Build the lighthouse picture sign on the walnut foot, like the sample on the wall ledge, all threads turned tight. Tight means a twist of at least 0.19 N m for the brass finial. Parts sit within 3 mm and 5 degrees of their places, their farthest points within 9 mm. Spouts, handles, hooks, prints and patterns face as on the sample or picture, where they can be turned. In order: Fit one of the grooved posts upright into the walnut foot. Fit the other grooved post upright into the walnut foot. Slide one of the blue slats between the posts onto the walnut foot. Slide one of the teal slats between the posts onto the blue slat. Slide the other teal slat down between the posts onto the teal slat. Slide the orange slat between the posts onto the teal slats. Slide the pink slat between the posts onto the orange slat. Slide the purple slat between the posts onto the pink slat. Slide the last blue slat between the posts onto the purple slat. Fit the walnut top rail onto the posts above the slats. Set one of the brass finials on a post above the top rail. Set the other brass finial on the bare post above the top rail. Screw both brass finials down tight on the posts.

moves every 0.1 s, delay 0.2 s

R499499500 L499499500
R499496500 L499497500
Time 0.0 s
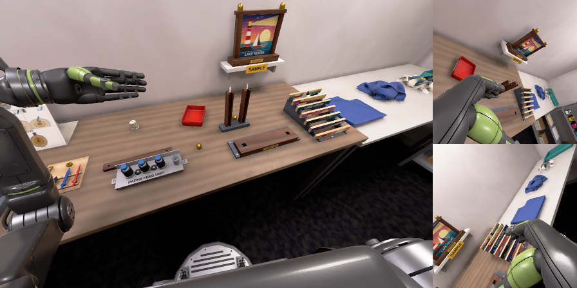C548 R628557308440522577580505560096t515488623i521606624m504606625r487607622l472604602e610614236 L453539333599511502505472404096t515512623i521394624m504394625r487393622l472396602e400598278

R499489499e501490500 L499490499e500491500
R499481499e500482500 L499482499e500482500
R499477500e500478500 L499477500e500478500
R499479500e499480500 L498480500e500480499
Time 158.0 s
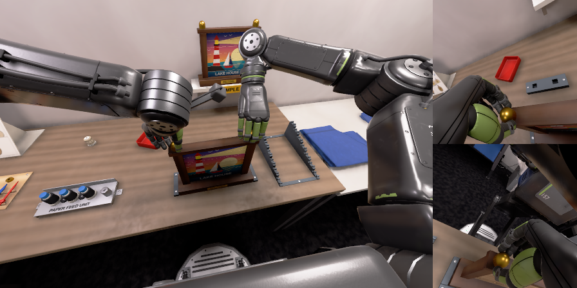C548 R530579332501600499503499400023t515527625i521564626m504565626r488567622l472570610e587536317 L474578321500600502558501419018t515470624i521436625m504438625r487442622l473441610e414515288

Rt500505499i499495498m500499499r500491500l500490499
R499499499500501500500t501512496i499492497m500499498 L500499499500501500500
R499499499500508500500t502518495i499490497m500498498 L499499499500508500500
R499499498500517500500m500496498 L499498499500516500500
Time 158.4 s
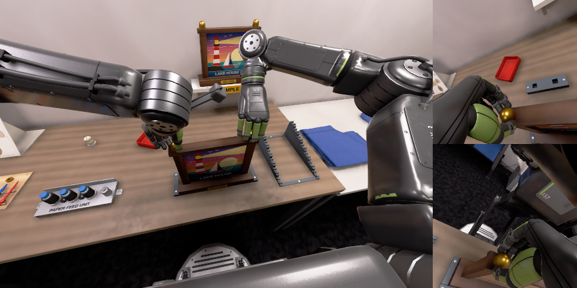C548 R530580332501600499503499400020t515527625i521561626m504562626r488558622l472560609e587537317 L474578321500600502558501419018t515470624i521436625m504438625r487442622l473441610e414515288

R500499498500527500500i499489497 L499499499500527500500t500485496
R500498498500537500500e526499486 L500499499500538500500e465515484
R499498498500546500500m500495498 L499499498500547500500
R499499498501552500500t503517495i499489496e538499474 L499499498500552500500
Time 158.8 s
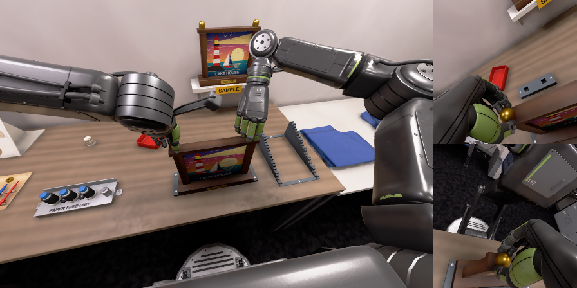C548 R530580332501600499471499404018t514530624i521561626m504563625r488555622l472557609e591538315 L473579321500600501530501405018t516470624i521436625m504438625r487442622l473441610e408518286

R500499499501550500500 L499499498500550500500
R500499499500547500500 L499499499500547500500
R500498499500544500500e527498473 L499499499500544500500
R500498499501543500500 L499498499500543499500
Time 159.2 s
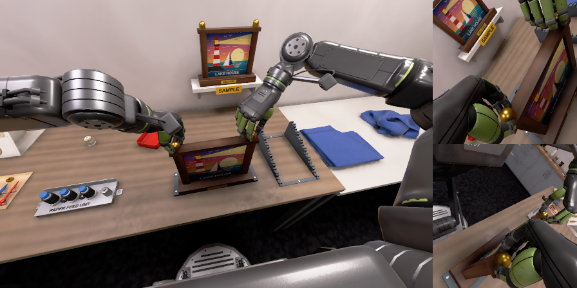C548 R530580332501600499414500449017t514529624i521561626m504563625r488555622l472557609e607537305 L473579321499600501457501410018t516470624i521436625m504438625r487442622l473441610e391529277

R500498499501542500500e519494475 L499498499500542499500
R499498498500542501500e514489477 L499499499501542500500
R499498498500542500500 L500499499501543500500
R500498499500542500500 L500498499501543500500
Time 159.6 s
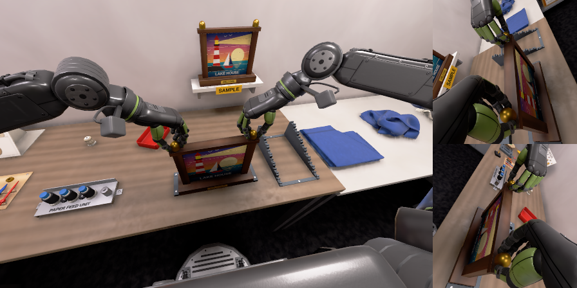C548 R530580332501600499401501511017t514530624i521561626m504563625r488555622l472557609e617536294 L473579321500600501412500453018t516470624i521436625m504438625r487442622l473441610e385538274

R500498499500542500500 L499498500501542500500t499485495
R499498499500542500500e493479498 L499499499500541501500
R499498499500542500500 L500499499500542501500
R500498499500543500500e480483514 L500498499501543501500
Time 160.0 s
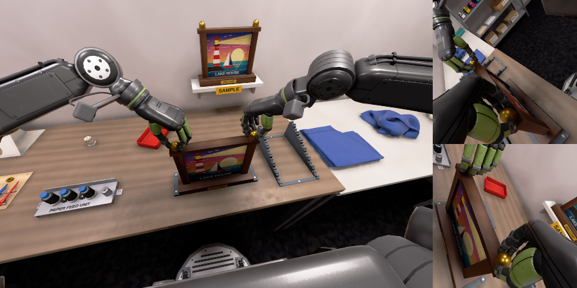C548 R530580332501600499427501568017t514530624i521561626m504563625r488555622l472557609e619531287 L473579321500600501401500516018t515470624i521436625m504438625r487442622l473441610e390546282

R499498499500545500500 L500498499501544500500
R499498499500543500500 L500498499500543501500e534498523
R499498499500540499500t503512497i500492498m500496499 L499498499501540501500t500490497i500507498m500504499
R499498499500532499500t501504499i500498499m500499499 L499498499501531501500t500497500i500502500m500501500
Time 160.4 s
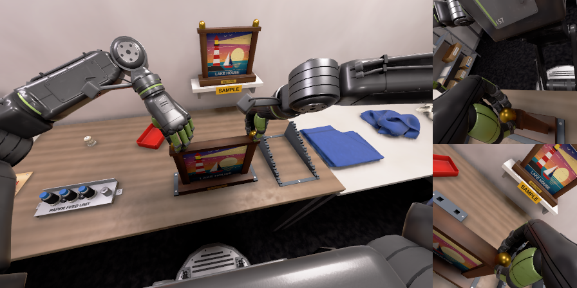C548 R530580332500600499483501599017t514530624i521561626m504563625r488555622l472557609e612522292 L473579321501600501431500573018t515470624i521436625m504438625r487442622l473441610e402549294

R499498498500519500500t500499500i500501500m500501500r500501500l500501500 L499498499500519500500t500501500i500499500m500499500r500499500l500499500e515492507
R499498498500502500500t500497500i499503500m500503500r500504500l500504500 L500499498500501500500t500503500i500496500m500496500r500496500l500496500e501487499
R500498498500486500500t500495500i499506500m500505500r500507500l500507500 L500499498501485501500t500504500i500496500m500495500r500495500l500495500e489491493
R500499498500472500500t501495500i500508499m500506500r500513500l500509501 L499499498501472500500
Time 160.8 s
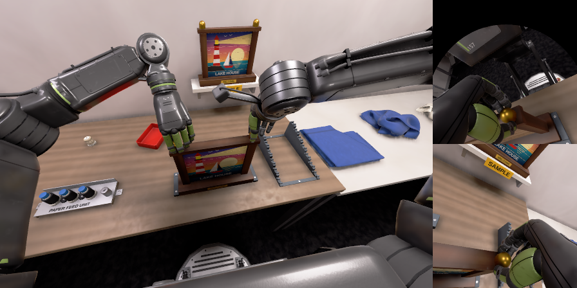C548 R530580332501600499521501598020t514528624i521563626m504564625r488556622l472558609e599513297 L473578321501600501464500593021t515472625i521435626m504436626r487442622l473440610e413547299

R500500498500462500500t501498500m500503500l500510500 L499499499500462500500t500502500m500497500r500491500l500491500
R500499499500457500500i500502500 L500500499500457499500
R500499499500455500500i500499500l500504500 L500499499500455499500
R500499499500455501500t500501500e522525486 L499499498500455499500
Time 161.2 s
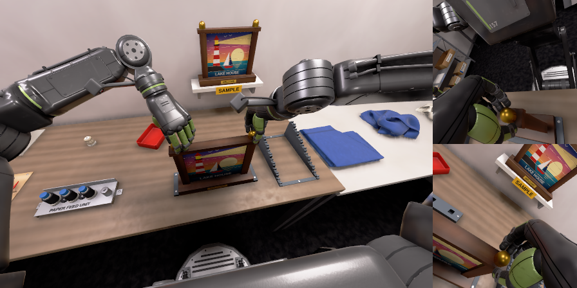C548 R530580332501600499475501597031t515524624i521570625m504570625r488568622l472568609e609521294 L473579321499600501425499567028t515475624i521432626m504432626r487434622l473432610e404545294

R500499499500457501500 L499499498500457499500
R500499499500458500500e507522502 L499499498500458499500
R500499499500457500500e501526511 L499499499500457499500r500501500
R501499500500456500500e495527518 L500499499500457499500
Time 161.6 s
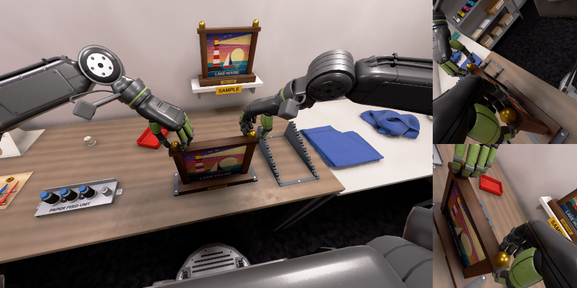C548 R530580332500600499421501561030t515525624i521569625m504569625r488569622l472571609e619532288 L473579321500600501400499506029t515475624i521431626m504431625r487430622l473428610e391544283

R501499499501456500500e488523523 L500499499500457499500
R500500499501456500500 L500498499500457499500
R499500499500457500500 L501499498500457500500
R499499499500456500500 L501499498499457500500
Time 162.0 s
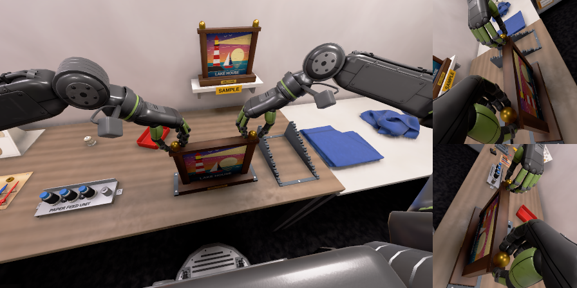C548 R530580332501600499400501500029t515525624i521569625m504569625r488569622l472571609e618543295 L473579321500600502417501444029t515475624i521431626m504431625r487431622l473428610e385537274

R500499499500456500500 L500499499500456499500
R500499499500454500500e468500527 L500499500500453500500
R500500499500451500500e464494526 L501498500500450500500
R500500499500450500500t500505500i500495500m500495500r500495500l500495500 L501499499500450500500t500495500i500506500m500505500r500506500l500504500
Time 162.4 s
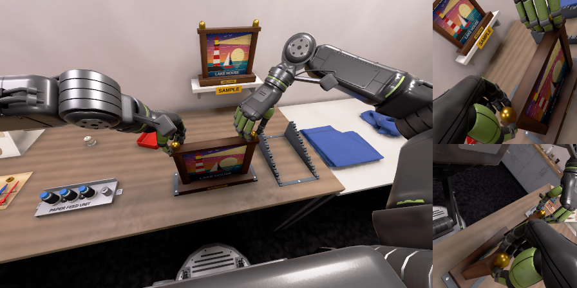C548 R530580332500600499422499438029t515525624i521569625m504569625r488569622l472571609e608545306 L473579321500600501469501405029t515475624i521431626m504431625r487431622l473428610e390527275

R500499499501454500500e465497520 L500499499500454500500
R499499499501462500500t500505500i500495500m500495500r500495500l500495500 L500499499500461500500t500495500i500507500m500506500r500506500l500505500
R499498499500473499500t500499500i500495500m500495500r500495500l500494500e479491508 L500499499500471500500t501500500i500501500m500506500r500506500l500505500
R499499499500486499500i500495500m500495500r500495500l500494500 L499499498500485500500m500506500r500506500l500505500
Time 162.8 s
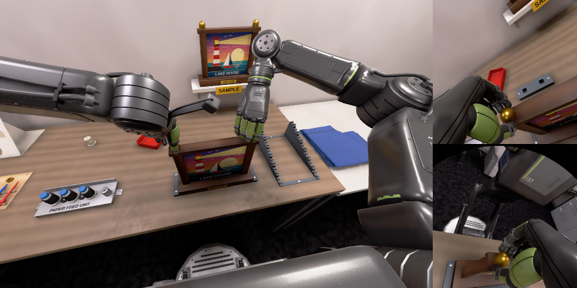C548 R530580332500600499481499402022t515528625i521565625m504565625r488565622l472567609e592544316 L473579321500600502538501408022t514472625i521436626m504435626r487436622l473432610e407516284

R499499498501503499500t500503499i500499499m500499499r500495500e501493498 L499499498500503500500t501497499i500504499m500501499r500506500l500508500
R499499498501519500500t500512497i500498499e512496494 L500499498500519500500t501489498i499508498m501500499
R500499499500532500500t501519495i500496498m501499499 L500499498499532500500t501485496i499510497m501501498
R500499499500541500500t502519495i500492498m501496499 L500499498499541500500e461518483
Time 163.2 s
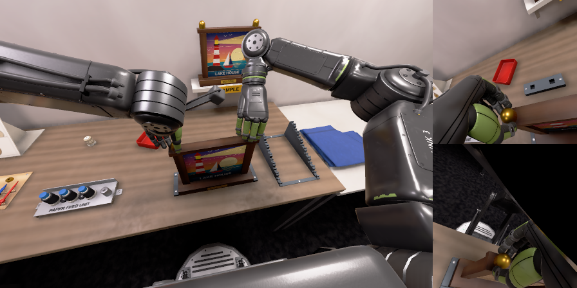C548 R530580332501600499492499400020t515527624i521562625m504562625r488559622l472561609e588541317 L473578321500600502549502413020t515473624i521437626m503439626r487443622l473439610e413514287

R500498498500548500500t502516495i499491497m501494498 L499499498500548500500t500487496m500504498l500501500
R500498498501550500500i499490497m500493497r500499500 L499498498501550500500t500486496i500511497m500504499
R499498498501548500500 L499499498501548500500t500484496i500512497m500505499e466527479
R500498498500545500500 L499499499500546499500t500483495i499513496
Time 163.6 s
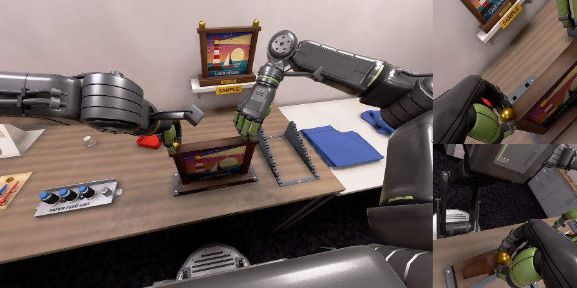C548 R530580332501600499433500425018t515531624i521563625m504564626r488558622l472560609e600541311 L473579321500600501487501401018t515471624i521437626m504438625r487444622l473442610e398522280

R500498499500543500500 L499499499500544500500t501483495
R500498499501543500500e522496475 L499499500500542500500
R499498499501543500500 L499499500500542500500
R499498498500543501500 L499499499501544500500
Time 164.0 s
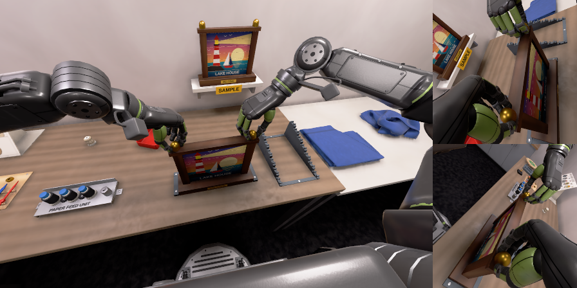C548 R530580332501600499401501484017t515531624i521563625m504564625r488557622l472560609e614542300 L473579321499600501427500432017t515470624i521437626m504438626r487444622l473442610e386533273

R499498498500544501500e509491484 L499499499501545500500
R500498499500544500500 L499499499500544500500
R500498499500544500500 L500498499500544501500
R499498499500545500500 L500498499501545501500
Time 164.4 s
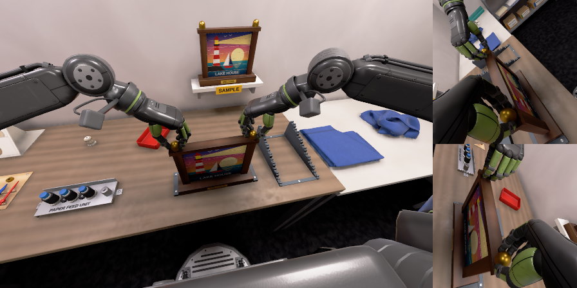C548 R530580332501600499412501548017t515531624i521563625m504564625r488557622l472560609e620539291 L473579321500600501400500491017t515470624i521437626m504439626r487444622l473442610e387542278

R499498499500546500500 L500499499501546500500
R499498499500546500500e474472519 L499499499500546500500e534502526
R499498499500545500500 L499498499500544501500
R499497499500542500500t502513496i499492497m500494498 L499498499501541501500t500486496i500511497m500504498
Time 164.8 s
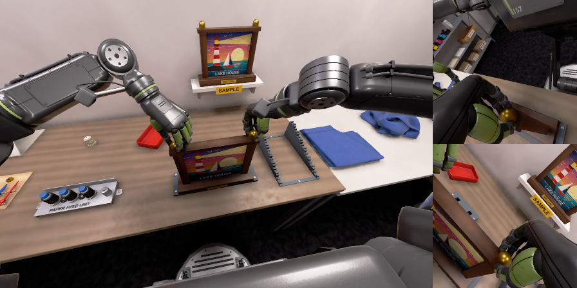C548 R530580332500600499462501592017t515531624i521563625m504564625r488557622l472560609e617533292 L473579321501600501417500556017t515470624i521437626m504439626r487444622l473442610e397548290

R499497499500534500500t501505498i500497499m500498499 L500498499501534501500t500494499i500504499m500502499
R499497499500524500500t500499500i500501500m500501500r500501500l500501500e476484511 L500498498501523501500t500501500i500499500m500499500r500499500l500499500e519497510
R499497499500508500500t500498500i500503500m500503500r500503500l500503500 L500498498500507501500t500503500i499497500m500497500r500497500l500497500
R499498498500491499500t500496500i500505500m500504500r500505500l500505500 L499499498500491500500t500504500i500496500m500495500r500495500l500495500
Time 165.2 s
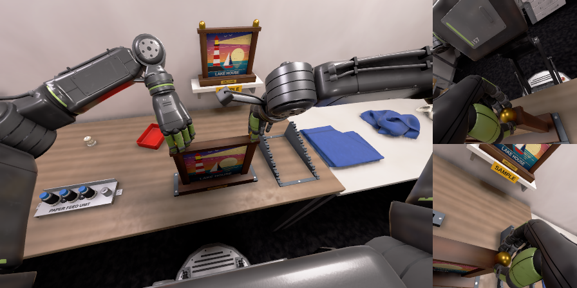C548 R530580332500600499517501599019t515530624i521563625m503564625r488557622l472560609e604523300 L473579321500600501459499591019t515471625i521437626m504438626r487444622l473442610e411548298

R500499498499475500500t500497500i500503500 L499499498501475500500t500505499i500494499m500493499r500491499l499488500
R500500498499464500500 L499499498500464500500t500502500i500496499m500495500r500490500l500489500e473499484
R500500498500458500500i500501500r500508500l500507500 L500500499500458499500i500498499r500491500
R500499499500455500500t500499500r500507500 L500500499500455499500i500501500
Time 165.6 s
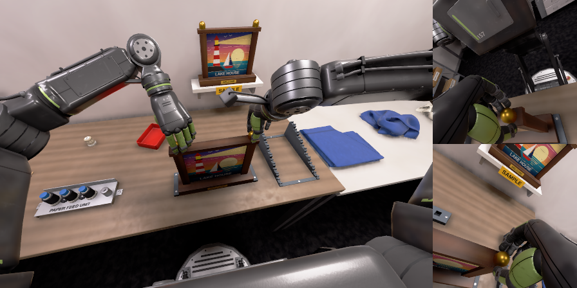C548 R530580332501600498496502600027t515526624i521568625m503568625r488562622l472565609e606524299 L473579321500600502441498581029t515476624i521431626m504432625r487437621l472434610e409548297

R500498499500455501500e523522482 L499499498500455499500e469495473
R500499499500455501500 L499498499500456499500m500501500
R500499499501456501500 L499498499500457499500
R500500499501456500500 L499499499500456499500e480486474
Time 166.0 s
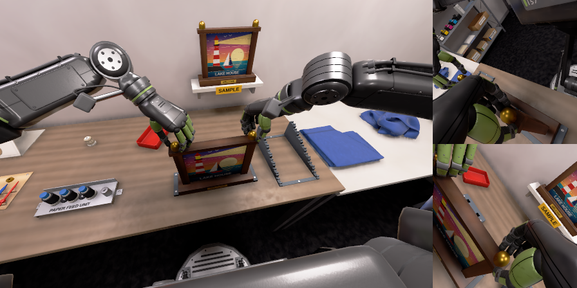C548 R530580332501600498435502576028t515525624i521569625m503568625r488569622l472571609e618535291 L473579321499600501404499526030t515476625i521431626m504430626r487430622l473429610e395546287

R500499499500456500500e495517513 L500499498500456499500e486477476
R500499499500456500500 L500499498500456499500
R500500499500457500500 L500499499500457499500
R500499499500457500500 L500499499500457500500e505474494
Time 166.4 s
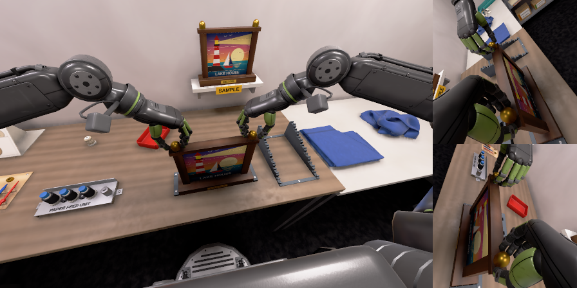C548 R530580332501600499402501519028t515525624i521569625m503568625r488569622l472572609e619541293 L473579321500600501408500461029t515476625i521431626m504431626r487430622l473429610e386539276

R500499499500456500500 L501499499500457500500
R500499499500456500500 L501499499500456499500
R500500499500455500500e469500527 L500499499500455499500
R499500500500451500500 L500498499500451500500e535477523
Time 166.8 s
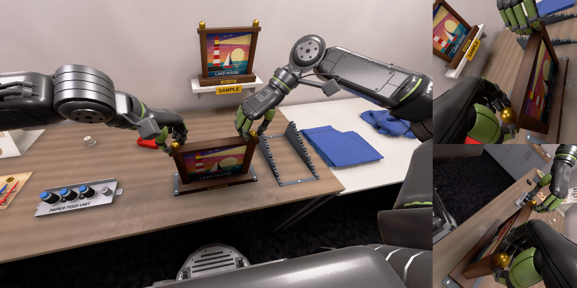C548 R530580332501600499411500455028t515525624i521569625m503568625r488569622l472572609e611544303 L473579321499600502450501413029t515476625i521431626m504431626r487430622l473429610e388529273

R499499500501450500500t500505500i500496500m501495500r500495500l500495500 L501498499500449500500t500494500i500506500m500506500r500506500l500505500
R500499499500453500500e464499521 L501499500500452500500e544478523
R500499499500460500500i500496500m500495500r500495500l500494500 L500499499500459500500t500494500i500506500m500506500r500506500l500505500
R499499498500470500500t500498500i500495500m500495500r500494500l500494500e478491509 L500499498500470500500t501500500i500501500m500506500r500506500l500506500
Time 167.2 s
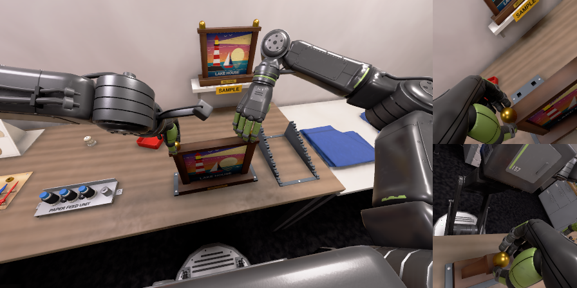C548 R530580332500600499463499407024t515527624i521567625m504566625r488567622l472569609e597545314 L474578321500600502521502402024t515473625i521434626m504434626r487433622l472431610e402519282

R499499498501481499500i500498500m500500499l500494500 L500499498500481500500m500506499r500506500l500506500
R499498499501491499500t500506498m500500499r500496500e492492502 L499499498500490500500t502493498i500505499m501501499r500506500l500506500
Rt501515496i499497498m500500499 Lt502485497i500508498m501500499
Rt501519495i499493498m500496499 L500499499t502484496i500508498m501501499
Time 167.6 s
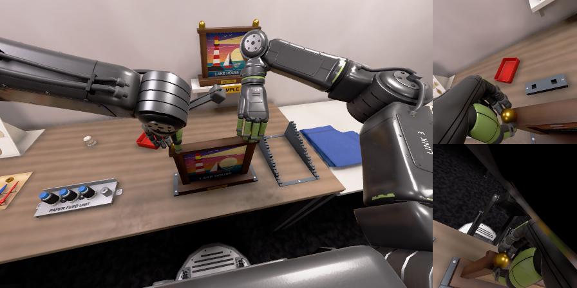C548 R530580332500600499503499400022t515526624i521564626m504563625r488560622l472562609e587542318 L474578321500600502557502418021t514473625i521436626m503440626r487441622l472439610e414513287

Rt501516496i499491497 Li499509497m500503498
Rt501514496m500494498 Lm500504498l500501500
R500499498500503500500i500489497 L500499499500503500500
R500499498500509500500 L500499499500509500500
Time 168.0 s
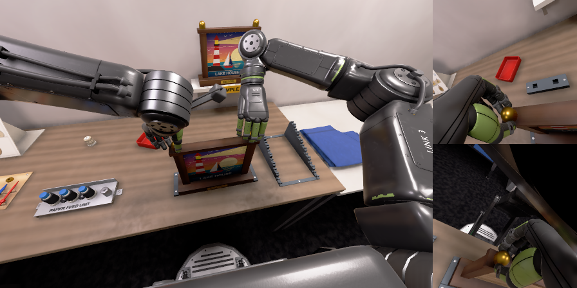C548 R530580332501600499503499400018t515531623i521565625m504564625r488559622l472561609e586541318 L474579321500600502558502419018t514470624i521436626m504438625r487443622l472441610e415513287

R500499498500518500500 L500499499500518500500
R500499498500530500500 L500499499500530500500e471509488
R500499498501539500500 L500499498500539500500
R500499498501546500500e534499479 L500499498500546500500
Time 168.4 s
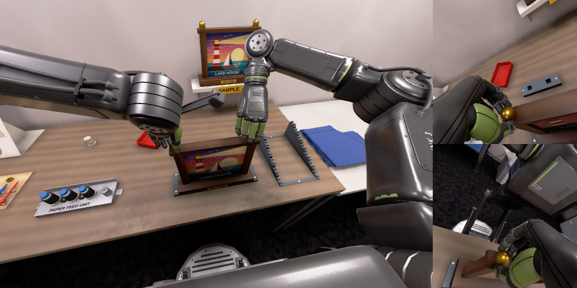C548 R530580332501600499483499402018t515531624i522565625m504563625r488559622l472561609e589542317 L474579321500600501540502409018t515470624i521436626m504439625r487443622l472442610e411515286

R499499498500550500500 L499499498500550500500
R499498498500549500500 L499499498500549500500t500486496i500511497
R499498499500546501500e530499473 L499499499500546500500t500484495i500512497m500504499e474524484
R500499499500544501500 L500499499501544500500t500482494i500513496
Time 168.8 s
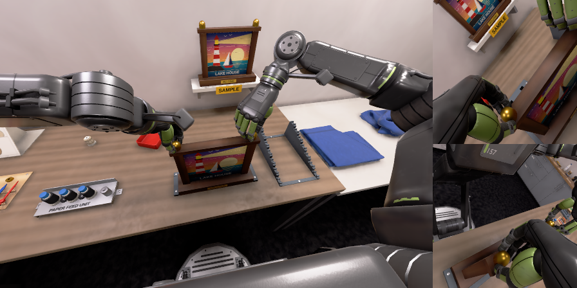C548 R530580332501600499423500436018t515531624i522564625m504563625r488559622l472561609e604541308 L473579321499600501472501404017t515470624i521436626m504439625r487443622l472442610e394524278

R500499499500543500500 L500499499501543499500
R499498498500542500500e518494477 L499499499500543500500t501483495
R499498498501543500500 L499499499501544500500m500505498
R499498499501544500500e511489482 L500499499501544500500
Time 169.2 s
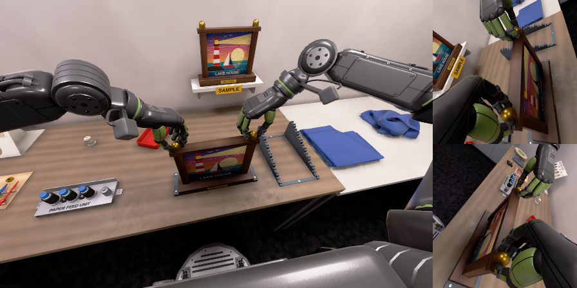C548 R530580332501600499400501498018t514531624i522564625m504563625r488559622l472561609e615541297 L473579321500600501419501441017t514469624i522436626m504438625r487443622l472442610e386534273

R499498499500544501500t503514496i499491497 L500499499500544501500
R499498499500543501500 L499499499500544501500
R499498499500543500500e493483503 L499499499501543500500
R499498499500544500500 L500499499501544500500
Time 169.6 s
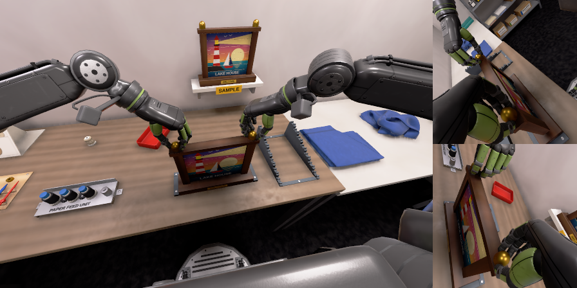C548 R530580332501600499419501559018t514531624i522564625m504563625r488559622l472561609e620537290 L473579321500600501400500504017t514470624i522436626m503439625r487443622l472442610e389543280

R499498499500545500500 L499499499500545501500
R499498499500545500500e470470519 L499499499500545501500e534501526
R499498499500544500500 L500498499501544501500
R499498499500537500500t501507498i499495499m500497499 L500498498501536501500t501491498i499506498m500502499
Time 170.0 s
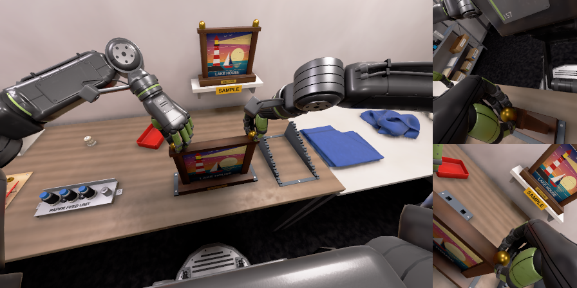C548 R530580332501600499473501596018t515531624i522564625m504563625r488559622l472561609e615529293 L473579321500600501424500565017t514470624i522436626m503439625r487443622l472442610e400547292

R499498499500527500500t499500500i500500501m500500501 L499498498500526501500t500499500i500501500m500501500
Rt500498500i500502500m500502500r500502500l500502500 Lt500502500i500498500m500498500r500498500l500498500
R499498498500496500500t500497500i500504500m500504500r500505500l500505500 L500499498500495500500t500504500i500496500m500495500r500495500l500495500
R499499498500480500500i500503499r500504500l500504500e517509490 L500499498501480500500t500505499i500494499m500492499r500487500l501491500e485498491
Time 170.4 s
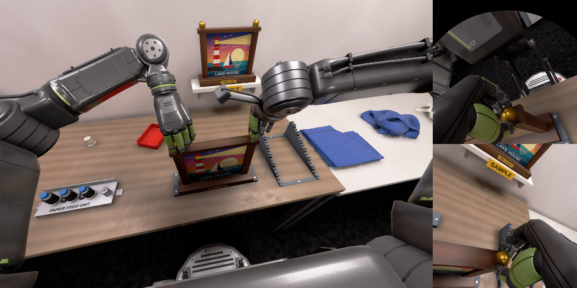C548 R530580332500600499520501598020t514529624i521565626m503563626r488559622l472561609e602519300 L473579321500600501463499593019t514471625i522435626m503438625r487443622l472442610e412548299

R500499498500467500500 L499499498501467500500i499496500m501494500r500490500l501491500
R500499498500459500500t500498500m500502500r500507500l500507500 L499499499500459500500t501502500i499499500r500493500l500492500e469498480
R500499499500456500500r500506500 L500499499500456499500t501500500
R500499499500455500500 L499499499500455499500
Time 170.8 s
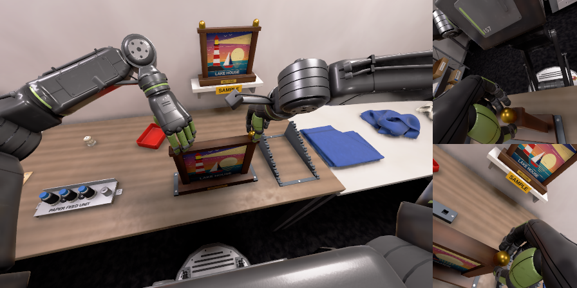C548 R530580332501600499485501599026t514527624i521568625m503567625r488564622l472565609e608522296 L473578321499600502433498574030t514476624i521430626m504431625r487432622l473432610e406547296

R500499499500456501500m501501500 L499499499500456499500e471493473
R500499499501457501500 L499499499500457499500
R500499499501457500500 L499499498500457499500
R500499500500455500500t501499501e497520512 L500499498500456499500e482481475
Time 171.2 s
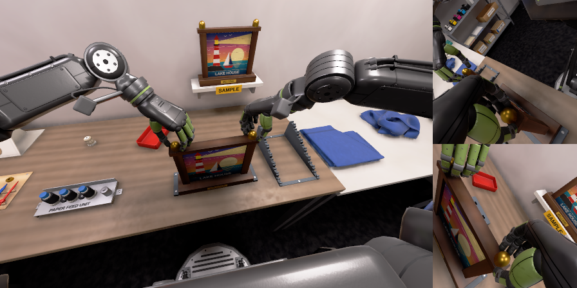C548 R530580332501600498427502568028t514525624i521568625m504569625r488569622l472571609e619534290 L473578321499600501401499516030t515476624i521431626m504431625r487431622l472429610e393545285

R500499500500455500500e491525521 L500499499500455499500
R501500499500455500500 L500499499500456499500
R500500499500456500500 L500499499500457499500
R499499499500457500500 L501498499500457500500
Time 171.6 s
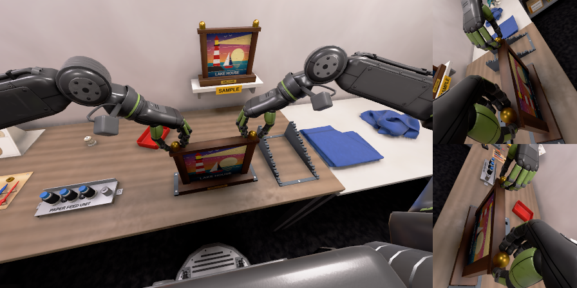C548 R530580332501600499400501508029t515524625i521569625m504569625r488569622l472571609e618543294 L473579321499600501413500451030t515476624i521431626m504431625r487431622l472429610e386537275

R500500499500456500500 L501499499500456500500
R500500499500455500500e470499526 L500499499500455500500e521484517
R500499499501452500500 L500499499500451499500e530487525
R499498499501449500500t500506500i500496501m500495500r500494500l500495500e461493526 L501499499500448499500t500496500i500506500m500505500r501506500l500505500
